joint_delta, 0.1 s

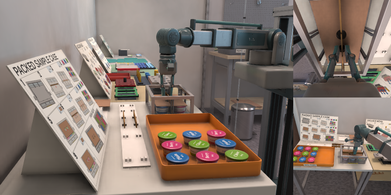R joints -28 92 99 97 0 -92 -62, 628 311 72, 0 1 -100, 100 0 0, 16. Torso joints 650. Camera 832 1409 328, -11 -97 -24, -99 11 0

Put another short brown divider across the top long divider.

R500509500500500491500500
